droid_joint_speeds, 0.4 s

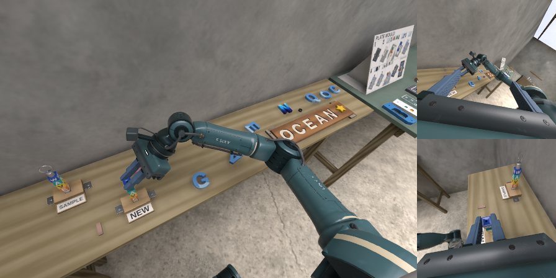R joints 71 30 -62 90 -82 64 -33, 521 11 135, 8 76 -64, 99 -10 1, 19. L joints 21 53 23 130 -59 66 5, 352 203 339, 37 -93 -7, -85 -37 38, 110. Torso joints 288. Base. Camera 218 28 632, 46 -44 -77, -61 -79 9

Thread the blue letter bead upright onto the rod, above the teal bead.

[-0.07, 0.01, -0.02, 0.00, -0.03, -0.05, -0.04, 0.90, 0.00, 0.00, 0.00, 0.00, 0.00, 0.00, 0.00, 0.00, 0.000, 0.000, 0.000, 0.000]
